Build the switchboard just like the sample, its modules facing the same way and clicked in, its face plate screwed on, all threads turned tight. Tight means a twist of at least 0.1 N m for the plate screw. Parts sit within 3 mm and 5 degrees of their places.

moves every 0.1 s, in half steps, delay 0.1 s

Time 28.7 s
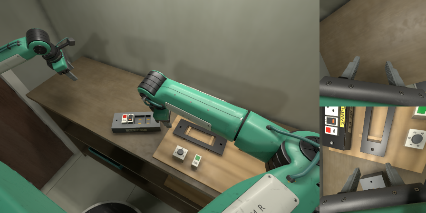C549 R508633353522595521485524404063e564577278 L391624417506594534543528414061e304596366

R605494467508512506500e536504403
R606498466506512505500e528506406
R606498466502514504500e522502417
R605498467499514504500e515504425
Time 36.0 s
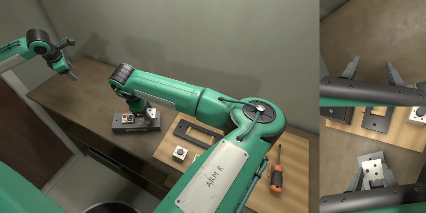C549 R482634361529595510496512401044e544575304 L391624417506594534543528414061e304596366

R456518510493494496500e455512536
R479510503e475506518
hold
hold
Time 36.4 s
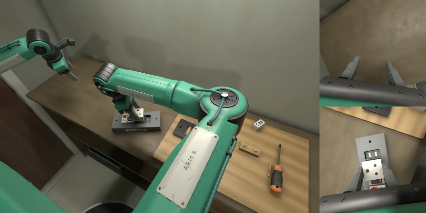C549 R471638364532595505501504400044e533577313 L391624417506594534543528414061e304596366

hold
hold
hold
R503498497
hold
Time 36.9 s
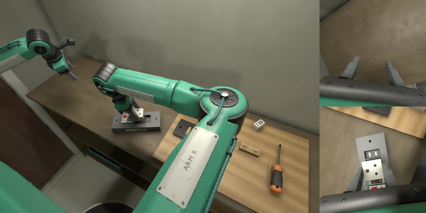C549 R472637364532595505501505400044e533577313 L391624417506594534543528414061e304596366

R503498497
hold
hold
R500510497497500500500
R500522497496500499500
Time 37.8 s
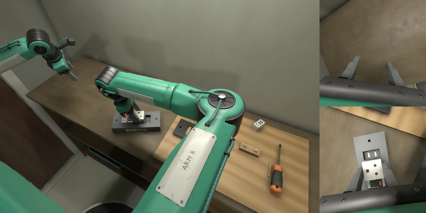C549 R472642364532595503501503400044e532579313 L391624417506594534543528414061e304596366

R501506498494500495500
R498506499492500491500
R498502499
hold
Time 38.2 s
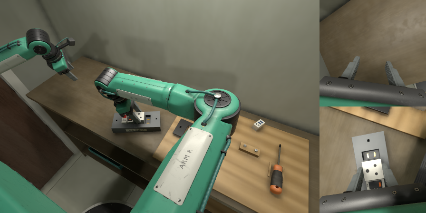C549 R472644364536593500501499400044e530579315 L391624417506594534543528414061e304596366

hold
R501510498
R501520498
R501528498
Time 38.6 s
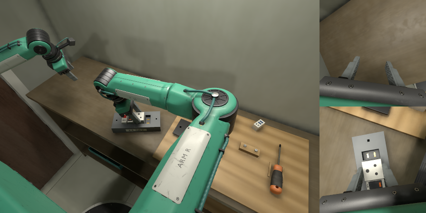C549 R472644364537593499501499400044e530580315 L391624417506594534543528414061e304596366

R501534498
R501540498
R501540498
R501542498
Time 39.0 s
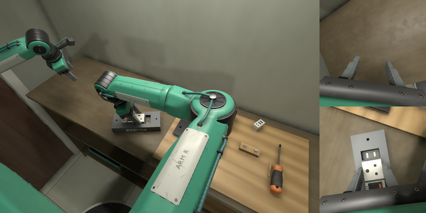C549 R472646364537593500501499400044e529581315 L391624417506594534543528414061e304595366

R501538498
R501526498
R501512498
R501502498
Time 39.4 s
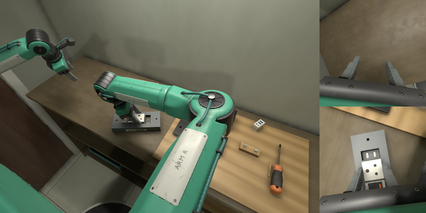C549 R472646364539592500501499400044e529581315 L391624417506594534543528414061e304596366

R501498498
R500496497
hold
hold
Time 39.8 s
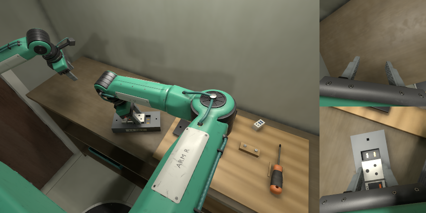C549 R472646364537593499501499400044e529581315 L391624417506594534543528414061e304596366

hold
R498498499499500502512
hold
hold
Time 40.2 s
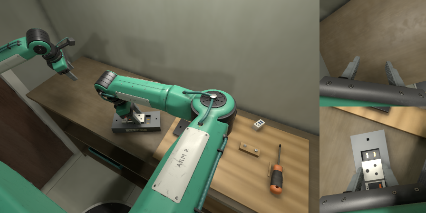C549 R472646364537593499501499400055e529581315 L391624417506594534543528414061e304596366

hold
R503496497
R508476496502498501500
R519456495500494503500
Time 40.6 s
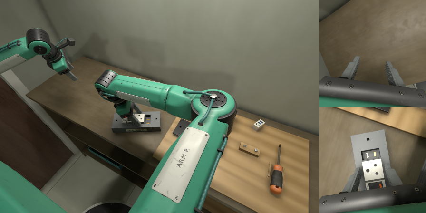C549 R472646364537593499501498400056e529581315 L391624417506594534543528414061e304596366

R552452494500484503503
R583460491500472503500
R600470489501460506500
R604478490501452506500
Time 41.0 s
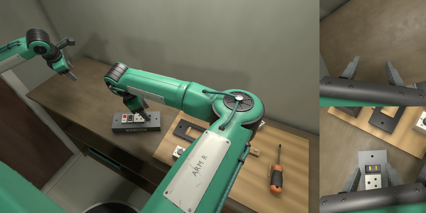C549 R485636363534594505517499402059e539575308 L391624417506594534543528414061e304596366

R603484489501450506500
R603486489502450504503
R604490490502448501500
R603492489500448500500e556492406
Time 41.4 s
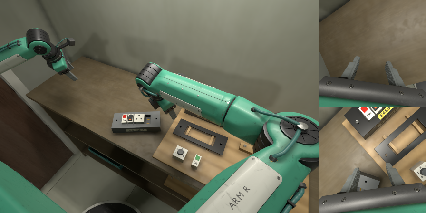C549 R508633362526595518553502415062e557572289 L391624417506594534543528414061e304596366

R603494489500450500500
R603494489500450500500
R604496487500450500500
R602498486501448498500
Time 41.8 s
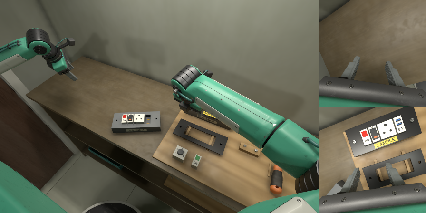C549 R530632361517595527581502441062e569572269 L391624417506594534543528414061e304596366

R602500486501448498500
R602500486500448500500e517506436
R601502487498450499500e511506452
R601504487500450497500e508508462 Le502504501
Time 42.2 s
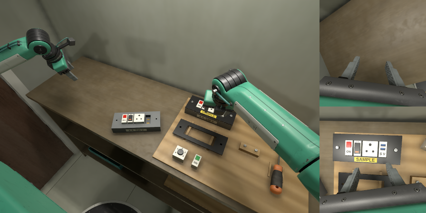C549 R553632359506594532597502476062e574574253 L391624417506594534543528414061e304596366

R601506485501448498500
R601506485500448500500
R600508486500448500500
R598512485503448500500
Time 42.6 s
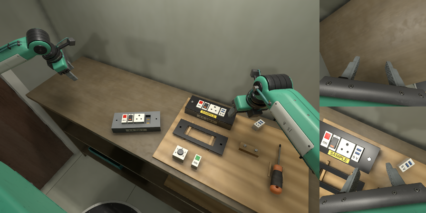C549 R575634357494594533599501514062e576576246 L391624417506594534543528414061e304596366

R594516484504450501500
R587520486504452501500
R563526490503462500500
R536526494503476500500
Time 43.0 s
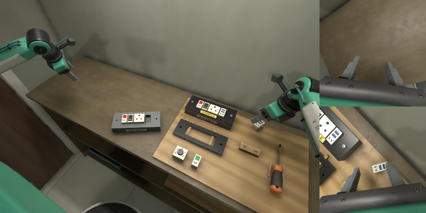C549 R595638355482593531588501548062e575581248 L391624417506594534543528414061e304596366

R517516496501488498500
hold
hold
R498498499500500500500
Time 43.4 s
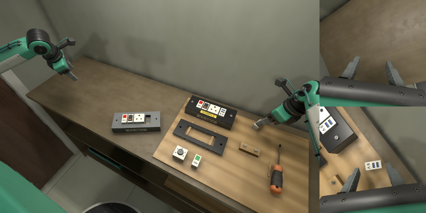C549 R599641354480593530584500555062e574583251 L391624417506594534543528414061e304596366

hold
hold
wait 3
R497496497
hold
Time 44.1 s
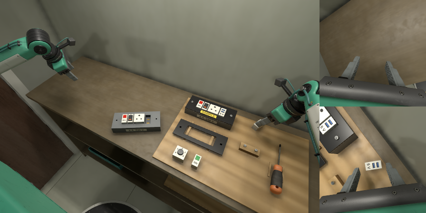C549 R599641354480593530584500555062e574583251 L391624417506594534543528414061e304596366

R498498499
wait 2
R497512500
R496526505
R496530505
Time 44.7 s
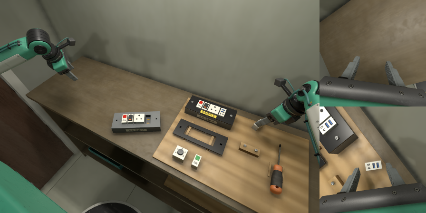C549 R599642355480593530584500555062e574584251 L391624417506594534543528414061e304596366

R497526503501502498500
R497520503
R497514500
hold
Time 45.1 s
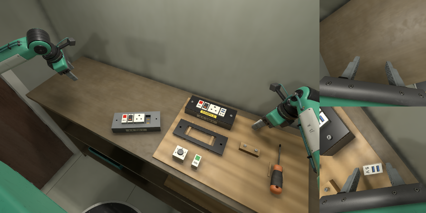C549 R598648356480593531584500554062e574586253 L391624417506594534543528414061e304596366

R498500499
R498498499500500500473
hold
hold
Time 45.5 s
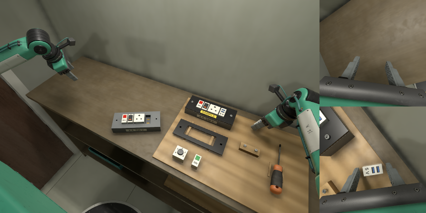C549 R598649356480593531584500554060e574587253 L391624417506594534543528414061e304596366

hold
hold
hold
R497472500
R490446500501498498500
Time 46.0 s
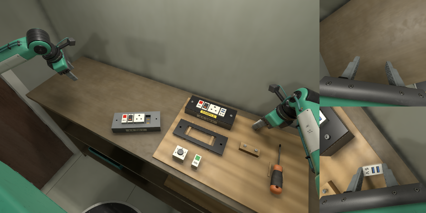C549 R598649356480593530584500554044e574587253 L391624417506594534543528414061e304596366

R465434502502494491500e504466483
R434438505504490483500e506462474
R414450510503484474500
R406464511504480470500
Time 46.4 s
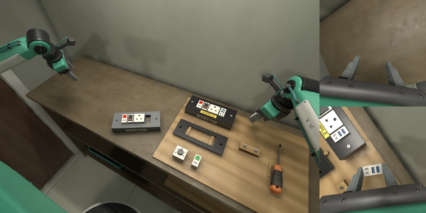C549 R588636357488594532581491559044e575580249 L391624417506594534543528414061e304595365

R403474511503480468500
R403480511500478472500
R400484511499478476500
R397486511497476479500
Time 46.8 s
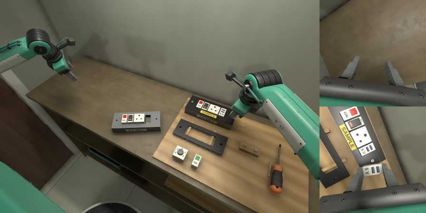C549 R567631359504594533566473570044e575575247 L391624417506594534543528414061e304595365

R397490509496476483500e490480544
R396492510495476488500
R394494509492474494500
R393496508490474500500
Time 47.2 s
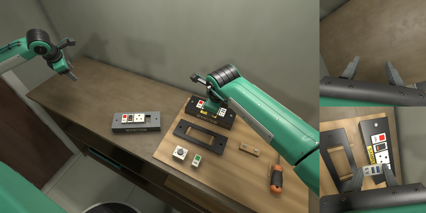C549 R544629361510595531548468582044e573572256 L391624417506594534543528414061e304597366

R391500506489474507500
R390502508488472511500
R388504507487470515500
R388506507488470521500e477508556
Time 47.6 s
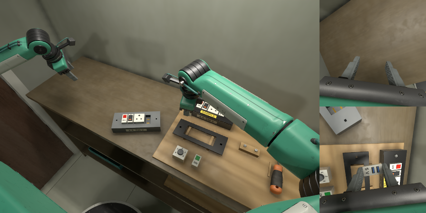C549 R520629362499597524531477592044e569571268 L391624417506594534543528414061e304596366

R387508505488470527500
R388510507490472531500
R391518503490472534500
R401520504492472535500
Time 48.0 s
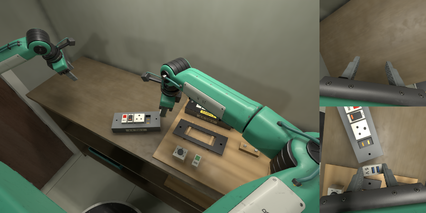C549 R495632363476596512513491599044e563575280 L391624417506594534543528414061e304596366

R426524501494478529500
R453526500498486522500
R478516498
R494504498
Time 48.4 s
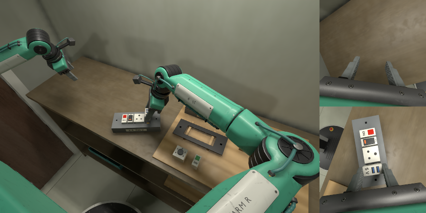C549 R480637364457590503499496600044e559585286 L391624417506594534543528414061e304596366

R500498497500500500500
hold
R503500497
R503508497498500499500
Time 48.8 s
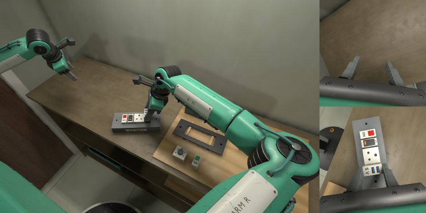C549 R480638364457590503499496600044e559586287 L391624417506594534543528414061e304596366

R501518498
R500520497500500497500
R500516497
R503510497500500497500
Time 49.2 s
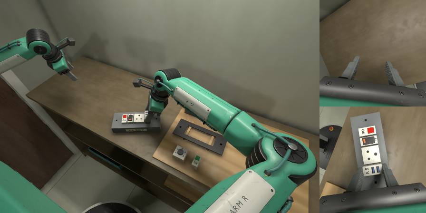C549 R480641364458591503499497600044e558587287 L391624417506594534543528414061e304596366

R504506495497500497500
R500504497495500493500
R498504499493500489500
R498502499495500491500
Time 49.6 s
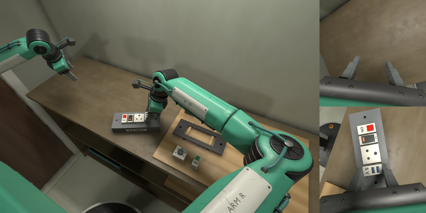C549 R480643364462592500499499600044e557587288 L391624417506594534543528414061e304596366

hold
hold
hold
hold
hold
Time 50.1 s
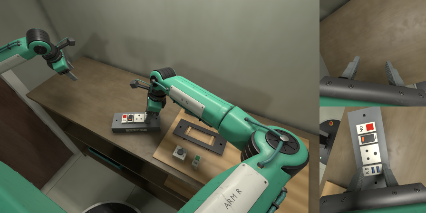C549 R480643364464593499499501600044e556586290 L391624417506594534543528414061e304596366

R501500496
hold
R501500496499500502500
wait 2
R500508497
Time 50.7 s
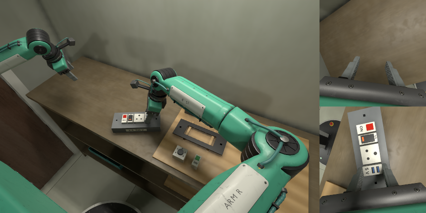C549 R480644364464593499499501600044e556586290 L391624417506594534543528414061e304596366

R500518497
R501528496
R501538496
R501540496e496514502
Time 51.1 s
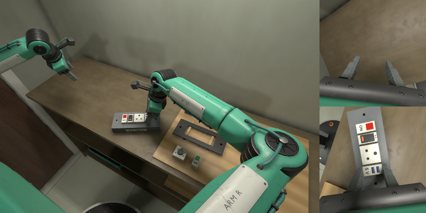C549 R480645364463593499499501600044e556587290 L391624417506594534543528414061e304596366

R501540496
R501542496
R501540496
R501526496
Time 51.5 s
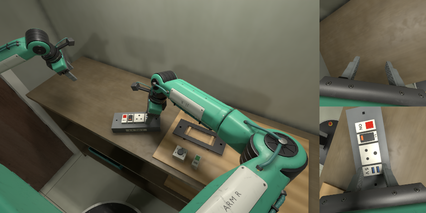C549 R480646364463593500499500600044e556587290 L391624417506594534543528414061e304595366

R501512496
R501504496
R500498497
hold
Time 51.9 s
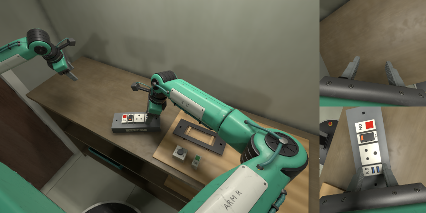C549 R480646364463593499499500600044e556587290 L391625417506594534543528414061e304596366

hold
hold
hold
hold
R500498497498500499512
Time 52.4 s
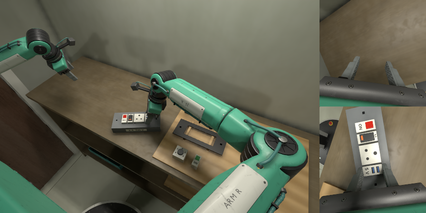C549 R480646364464593499499501600044e556587290 L391624417506594534543528414061e304595366

hold
hold
hold
R503496497500500500504
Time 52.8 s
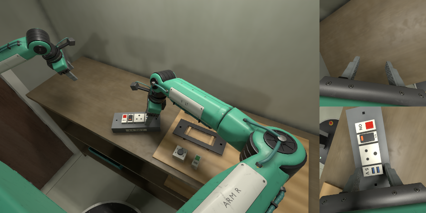C549 R480646364464593498499502600056e556587291 L391624417506594534543528414061e304595366

R505478497
R512458495503504497511
R534454487507510488500
R558460480512514479511
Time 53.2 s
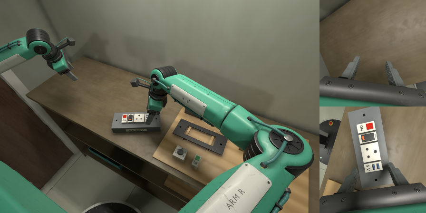C549 R482640364466594500501500600071e557584290 L391624417506594534543528414061e304595366

R576470477517520473500
R584480476517524470511
R587488473514524473500e526468449
R585494472512524476509e525472448
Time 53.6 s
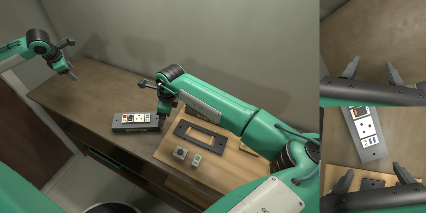C549 R499635359487598516516487598093e564575280 L391624417506594534543528414061e304595365

R584500468507524482500
R582504466499524489500
R580510465491524495500
R576514464484522500500
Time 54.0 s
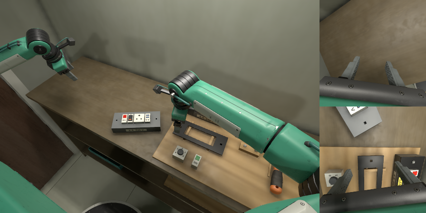C549 R517636353501598519531481593102e569572268 L391624417506594534543528414061e304596366

R566520467480522502500
R555526470478520505500
R536528478481516505500
R520526485487510503500
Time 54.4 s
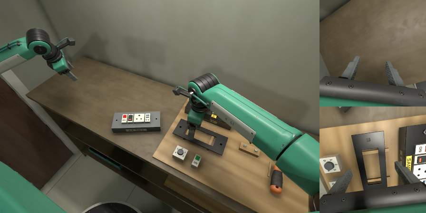C549 R531641347501600504546496589102e571573262 L391624417506594534543528414061e304596366

R508514494494506501500
R503504497497502500500
R500498497
hold
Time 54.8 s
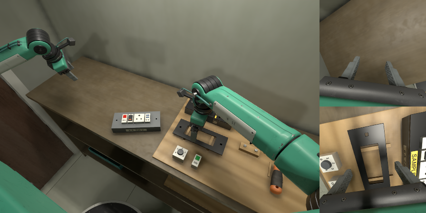C549 R533644346500600499549500587102e571575262 L391624417506594534543528414061e304596366

hold
hold
R498516499
R497530497e499508504
R500534497
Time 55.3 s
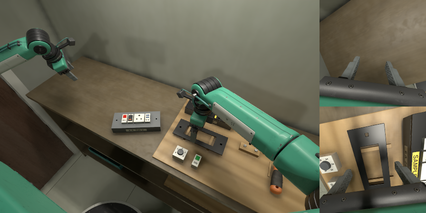C549 R532646346500600499549501587102e571576263 L391624417506594534543528414061e304596366

R500528497
R500522497
R500514497
R500508497
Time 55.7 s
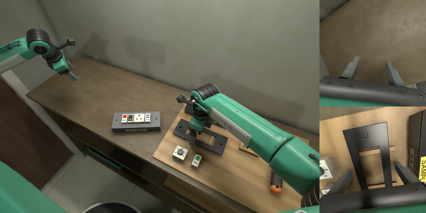C549 R532652346500600499549500587102e571578264 L391624417506594534543528414061e304596366

hold
hold
R500498497503500500472
hold
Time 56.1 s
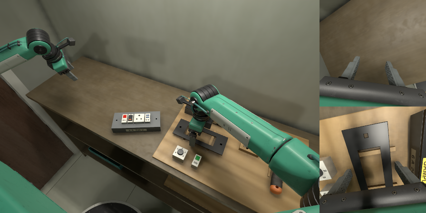C549 R532653346500600500549500587102e571578264 L391624417506594534543528414061e304596366

R501498498500500500500
hold
hold
hold
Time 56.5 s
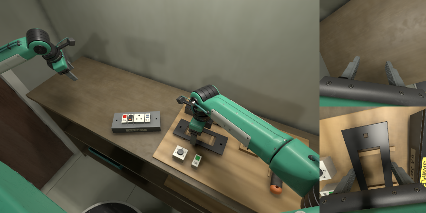C549 R532653346500600500549500587085e571578263 L391624417506594534543528414061e304596366

R493478499
R482458503503496500500
R453450513507490498500
R427452523513486497500
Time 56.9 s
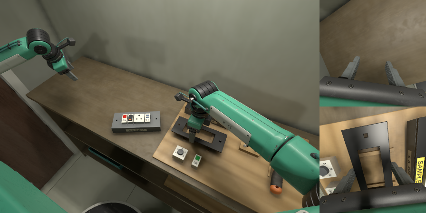C549 R530647347500600502547498588085e571577264 L391624417506594534543528414061e304596366

R412462528514482496500e482484547
R405470531514480496500e478482552
R405478528513478497500e473488558 Le502506501
R405482528510478498500e469496563
